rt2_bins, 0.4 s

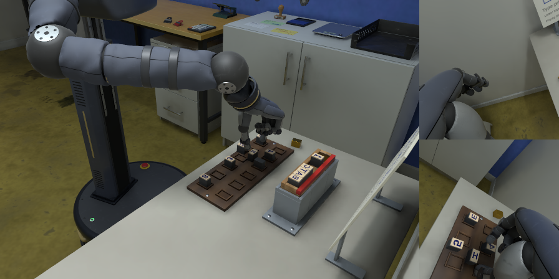R 583 -268 62, 0 0 -100, 43 90 1, 21, tips 14 22 124, 15 73 125, 6 43 74, -10 40 66, -21 39 60. L 545 4 316, 0 0 -100, -100 0 0, 96, tips 15 12 123, 21 -106 124, 4 -106 125, -13 -107 122, -28 -104 102. Base. Camera 748 -896 481, -34 77 -54, 91 40 0

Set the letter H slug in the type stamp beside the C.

0 126 130 118 128 128 152 199 128 128 128 128 128 128 128 128 128 128 128 128 128 128 128 128 128 128 128 128 128 0 128 128 128 128 128 128 128 128 128 128 128 128 128 128 128 128 128 128
